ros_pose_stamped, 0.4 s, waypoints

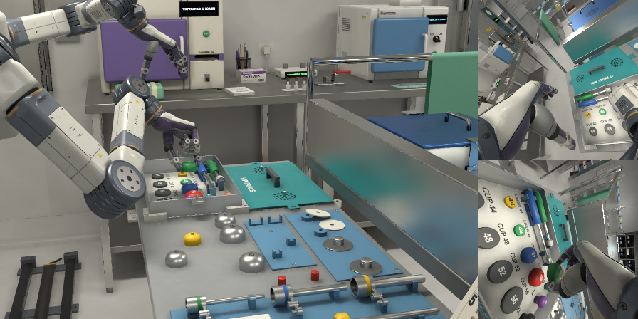R 511 -139 93, 7 -50 -86, 99 16 -1, 22, tips 15 20 124, 15 71 125, 7 44 66, -10 41 60, -22 41 54. L 520 31 293, 0 0 -100, -100 0 0, 96, tips 15 12 123, 21 -106 124, 4 -106 125, -13 -107 122, -28 -104 102. Base. Camera -30 -1433 526, 45 85 -29, 88 -47 -1
right_pose: {position: {x: 0.5112, y: -0.1393, z: 0.0927}, orientation: {x: 0.624, y: 0.736, z: -0.172, w: 0.196}}
right_gripper: {position: 0.0219}
right_thumb: {thumb_x: 0.0149, thumb_y: 0.0204, thumb_z: 0.1243}
right_index: {index_x: 0.0152, index_y: 0.0709, index_z: 0.1253}
right_middle: {middle_x: 0.0067, middle_y: 0.0437, middle_z: 0.0662}
right_ring: {ring_x: -0.0100, ring_y: 0.0413, ring_z: 0.0597}
right_little: {little_x: -0.0219, little_y: 0.0407, little_z: 0.0541}
left_pose: {position: {x: 0.5200, y: 0.0314, z: 0.2932}, orientation: {x: 0.708, y: -0.707, z: 0.000, w: 0.000}}
left_gripper: {position: 0.0960}
left_thumb: {thumb_x: 0.0151, thumb_y: 0.0120, thumb_z: 0.1231}
left_index: {index_x: 0.0211, index_y: -0.1056, index_z: 0.1242}
left_middle: {middle_x: 0.0040, middle_y: -0.1062, middle_z: 0.1253}
left_ring: {ring_x: -0.0125, ring_y: -0.1069, ring_z: 0.1215}
left_little: {little_x: -0.0281, little_y: -0.1044, little_z: 0.1022}
base: {forward: 0.0000, left: 0.0000, turn_left: 0.000}

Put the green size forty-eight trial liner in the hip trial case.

right_pose: {position: {x: 0.5404, y: -0.0501, z: 0.0646}, orientation: {x: 0.621, y: 0.740, z: -0.166, w: 0.198}}
right_gripper: {position: 0.0069}
right_thumb: {thumb_x: 0.0159, thumb_y: 0.0294, thumb_z: 0.1233}
right_index: {index_x: 0.0162, index_y: 0.0629, index_z: 0.1243}
right_middle: {middle_x: 0.0067, middle_y: 0.0447, middle_z: 0.0653}
right_ring: {ring_x: -0.0105, ring_y: 0.0419, ring_z: 0.0593}
right_little: {little_x: -0.0208, little_y: 0.0407, little_z: 0.0531}
left_pose: {position: {x: 0.5200, y: 0.0314, z: 0.2930}, orientation: {x: 0.708, y: -0.707, z: 0.001, w: 0.001}}
